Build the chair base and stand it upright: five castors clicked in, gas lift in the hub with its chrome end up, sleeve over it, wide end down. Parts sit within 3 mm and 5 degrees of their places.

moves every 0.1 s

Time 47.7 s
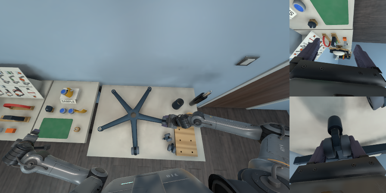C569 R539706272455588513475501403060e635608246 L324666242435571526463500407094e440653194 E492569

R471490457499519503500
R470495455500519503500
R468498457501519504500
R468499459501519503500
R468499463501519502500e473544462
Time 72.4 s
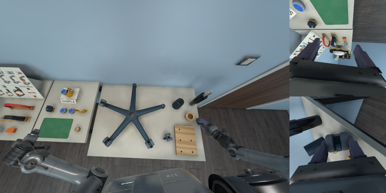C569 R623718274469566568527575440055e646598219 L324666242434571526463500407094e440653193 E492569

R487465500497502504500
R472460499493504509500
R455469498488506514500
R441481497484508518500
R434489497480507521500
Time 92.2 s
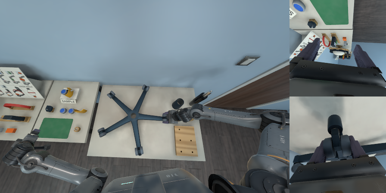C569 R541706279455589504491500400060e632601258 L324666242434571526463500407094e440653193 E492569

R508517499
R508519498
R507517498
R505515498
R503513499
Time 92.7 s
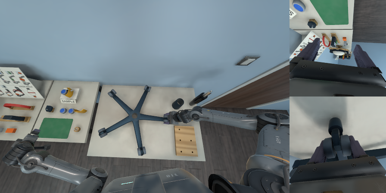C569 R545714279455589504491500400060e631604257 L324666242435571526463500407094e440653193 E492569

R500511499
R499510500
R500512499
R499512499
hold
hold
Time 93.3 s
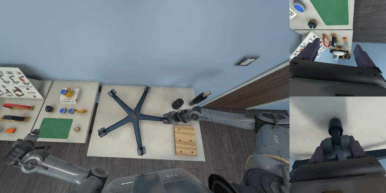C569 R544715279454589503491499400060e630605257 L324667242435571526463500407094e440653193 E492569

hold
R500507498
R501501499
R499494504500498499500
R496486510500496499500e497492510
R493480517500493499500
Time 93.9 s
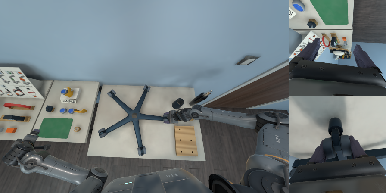C569 R544712281455589502494499400060e630603259 L324666242434571526463500407094e440653193 E492569

R492479522501491499500
R493484522501491499500
R495491519501493499500
R497496512
R499499506500501499500
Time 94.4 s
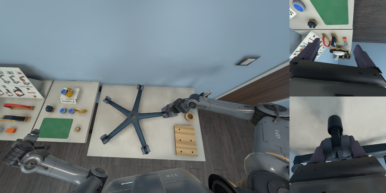C569 R541705290457590496510500401060e627600265 L324666242434571526463500407094e440653193 E492569

hold
hold
R499500502500502500518
hold
hold
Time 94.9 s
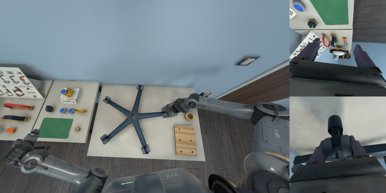C569 R541705290457590496510500400069e626600266 L324666242434571526463500407094e440653193 E492569

hold
hold
hold
R501498500
R506487501
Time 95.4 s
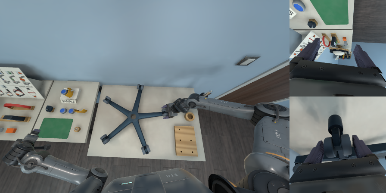C569 R541704290457590496509500400078e627600266 L324666242434571526463500407094e440653193 E492569

R511475500499502502500
R510466495497508508500
R504463489494515515500
R494470485491523523500
R486479485489530529500
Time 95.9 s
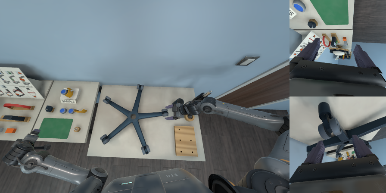C569 R542687286434575503482488402078e639591253 L324666242435571526463500407094e440653193 E492569

R484486486488532532500
R485489488488533533500
R487491490488533533500e501517483
R488492490488533533500
R489494491488534533500
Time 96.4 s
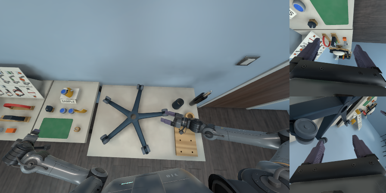C569 R535681280414532540449445434078e642598240 L324666242435571526463500407094e440653193 E492569

R491497491488534533500
R492499491488534533500
R493502491488534532500
R494508491488534532500
R495513492488534533500
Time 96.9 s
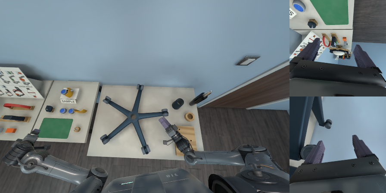C569 R531683276445501583469407480078e626628224 L324666242435571526463500407094e440653193 E492569

R496519495488534533500e437550432
R498528497489532530500e430538420
R500544499492521518500e435524435
R500554504496509507500e445516468
R501548507
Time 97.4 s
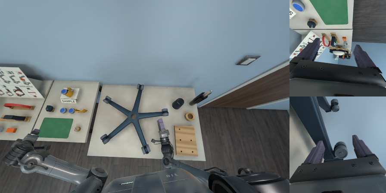C569 R530703277480499598500400500078e594646194 L324666242434571526463500407094e440653193 E492569

R499536506
R498520502
hold
hold
R501500500
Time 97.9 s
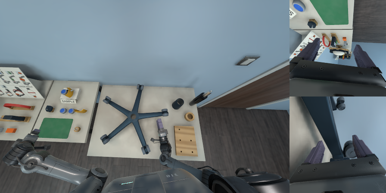C569 R530710278480500598500400500078e585649194 L324666242435571526463500407094e440653193 E492569

R499502501500500500495
R497509510
R496516522
R494513531
R493507535
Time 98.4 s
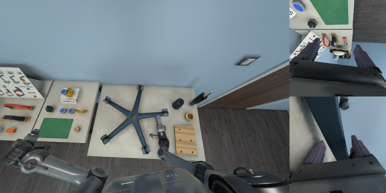C569 R528716288480499598500400499073e578651199 L324666242434571526463500407094e440653193 E492569

R494502530
R496500522
R497500511
R499501503
hold
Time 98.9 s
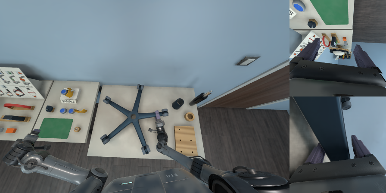C569 R526716296480500598500400500073e575653205 L324666242434571526463500407094e440653193 E492569

hold
hold
Re499498504 L500497500
R500501500e493494505 L500493500e501493501
Re485490505 L500489500e501489500
Re479487506 L500486500e501485500
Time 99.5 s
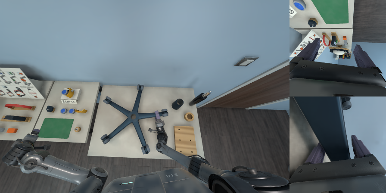C569 R526719296480500598500400500073e572653207 L324666242434571526463500407094e440653194 E492569

Re475484507 L500484500e501483500
Re472483509 L500484500e500483500
R500500500e472483511 L500485500e500484499
Re476485511 L500488500e500486499
R500500500e484489509 L500491500e500490500
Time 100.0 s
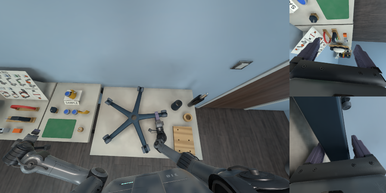C569 R526727296479500598500400500073e557653212 L324666242434571526463500407094e440653193 E492569

Re493495505 Le500495501
L500499500
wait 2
R500500500500500500460
R500500500500500500460
R500499500500500500460
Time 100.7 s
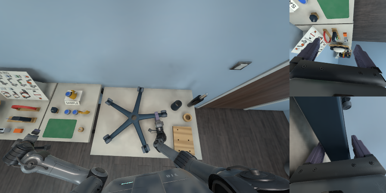C569 R526729296480500598500400500073e555653213 L324666242435571526463500407094e440653194 E492569

hold
R500500500500500500460
R500500500500500500490
R501496502500500498490
R501485503501500493490
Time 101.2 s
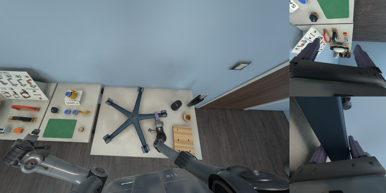C569 R526728296480500598499400500058e557653212 L324666242434571526463500407094e440653194 E492569

R501473501501500488500
R501463499502500485500e559497485
R501455498503500484500e555493490
R500446500504500485500
R498441501503500487500
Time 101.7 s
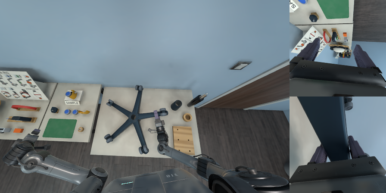C569 R525709295480505598468405498057e586651207 L324666242435571526463500407094e440653194 E492569

R496438501503500487500
R496435501503500488500e530490506
R494434502504500487500e523491508
R493436502504500487500e515494507
R491438502504500487500
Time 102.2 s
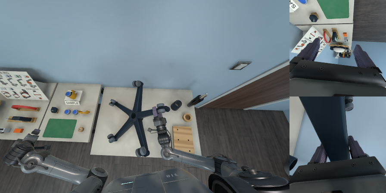C569 R522676295482509598439421496057e602646210 L324666242435571526463500407094e440653194 E492569

R489439501504500485500
R487443501505500484500e489504490
R485441500505500482500e480507483
R483440498504500480500e470510482
R480441500504499479500e463511490
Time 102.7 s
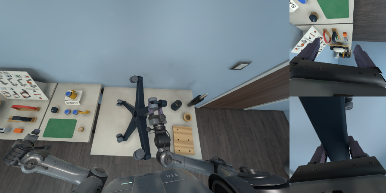C569 R515645294485511598413452492057e594648205 L324666241434571526463500407094e440653194 E492569

R474446504504496480500
R466453510504490482500
R455467517505477487500
R449479521506467494500
R453488519505464496500
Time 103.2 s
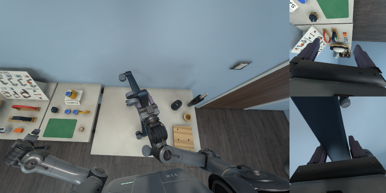C569 R494626300457509590410487459059e589650220 L324666241434571526463500407094e440653194 E492569

R459492514504466494500
R463496509505466493460
R468493505505466494490
R473491499505465495490
R476491493507464497490e509461547
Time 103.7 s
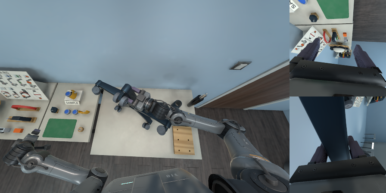C569 R473624303411510545455505411056e609629256 L324666241435571526463500407094e440653194 E492569

R480495486508464497500e500468539
R484494479510465498500e491476533
R491498467512468500500e492483523
R499504456513473502500e496490512
R506512449514483503500e506499497
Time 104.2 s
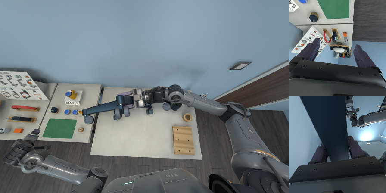C569 R466625286402511481521526406056e606617272 L324666242434571526463500407094e440653194 E492569

R511516449514494504500e517506482
R514521448514499504500e521509475
R516527449513500503500e521509473 L500500500
R516532449512500502500e519509472
R517533450510500501500e517508472
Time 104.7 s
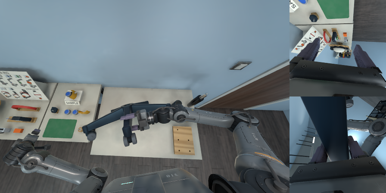C569 R473634258403507479522556420056e616621260 L324666242435571526463500407094e440653194 E492569

R516534450509500501500e515508471
R515536453509500501500
R510545467512500502500
R505555484515500503500
R502560496515500503500
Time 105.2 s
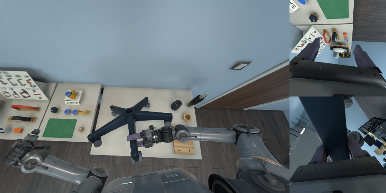C569 R479654238402505482515580442056e620626246 L324666241435571526463500407094e440653194 E492569

R501563498514500503500
R501562497512499502500
R501558497510499502500e480515499
R501552498508499501500
R501547499507499500500
